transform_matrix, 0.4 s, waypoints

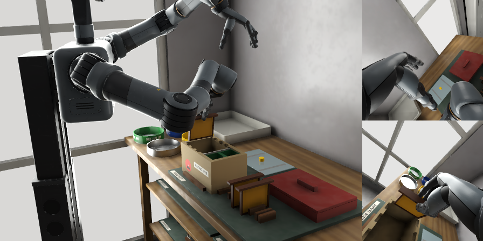R 455 61 249, -7 21 -97, -31 92 23, 15, tips 17 29 123, 25 61 125, 6 61 125, -14 42 56. L 580 -10 519, 0 0 -100, -100 0 0, 96, tips 17 13 122, 29 -106 123, 6 -107 125, -18 -107 121. Base. Camera 218 -1350 659, 11 95 -29, 99 -12 -4
right matrix: -0.947 -0.314 -0.074 0.455 -0.322 0.922 0.213 0.061 0.001 0.225 -0.974 0.249; gripper: 0.015; thumb: 0.017 0.029 0.123; index: 0.025 0.061 0.125; middle: 0.006 0.061 0.125; ring: -0.014 0.042 0.056
left matrix: 0.000 -1.000 -0.001 0.580 -1.000 0.000 0.000 -0.010 0.000 0.001 -1.000 0.519; gripper: 0.096; thumb: 0.017 0.013 0.122; index: 0.029 -0.106 0.123; middle: 0.006 -0.107 0.125; ring: -0.018 -0.107 0.121
base: 0.000 0.000 0.000

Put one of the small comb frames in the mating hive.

right matrix: -0.944 -0.323 -0.070 0.454 -0.331 0.922 0.201 0.062 -0.001 0.213 -0.977 0.198; gripper: 0.000; thumb: 0.019 0.047 0.118; index: 0.024 0.052 0.122; middle: 0.006 0.052 0.120; ring: -0.013 0.042 0.056
left matrix: 0.000 -1.000 0.000 0.580 -1.000 0.000 0.000 -0.010 0.000 0.000 -1.000 0.519
